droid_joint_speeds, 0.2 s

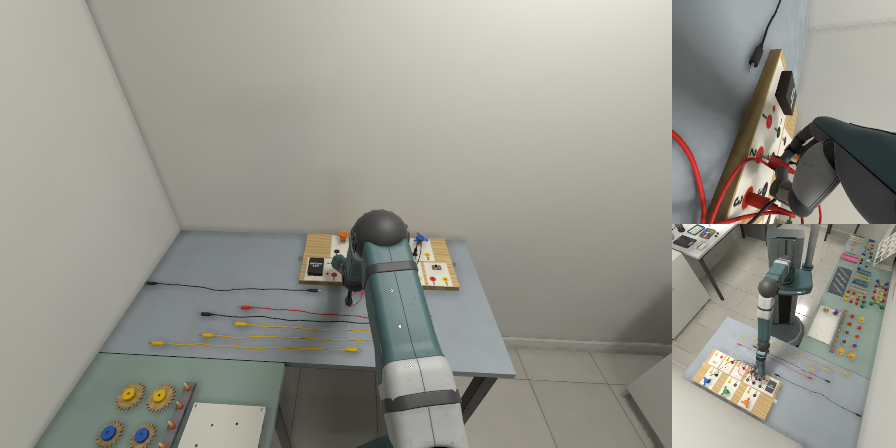R joints 15 64 93 -35 -59, 712 -191 49, 37 -63 -68, 88 48 3, 0, tips 17 35 106, 19 56 108, 7 45 62. Torso joints 710. Base. Camera 19 141 873, 72 -29 -63, -37 -93 0

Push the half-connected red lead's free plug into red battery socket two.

[-0.01, 0.00, 0.02, -0.02, 0.01, 1.00, -0.003, 0.010, -0.002, 0.002, -0.010, -0.004, 0.000, 0.000, 0.000, 0.000, 0.000, 0.000, 0.00]
